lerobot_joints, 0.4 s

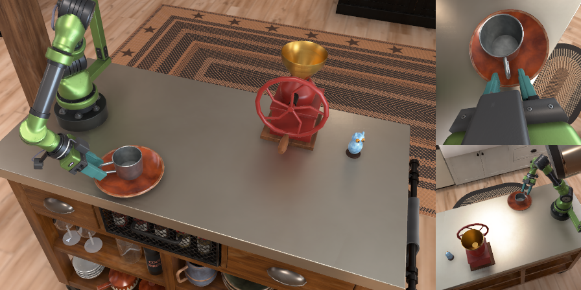R joints 28 36 -50 124 -92 -85 45, 211 -237 51, 44 37 -82, 64 -77 0, 42. Camera 788 -896 927, -23 68 -69, 94 33 1
{"j1.pos": 27.8, "j2.pos": 36.0, "j3.pos": -49.5, "j4.pos": 124.4, "j5.pos": -92.5, "j6.pos": -84.6, "j7.pos": 44.9, "grip.pos": 45}

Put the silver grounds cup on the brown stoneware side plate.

{"j1.pos": 28.2, "j2.pos": 33.7, "j3.pos": -51.1, "j4.pos": 123.3, "j5.pos": -94.9, "j6.pos": -86.7, "j7.pos": 47.5, "grip.pos": 45}
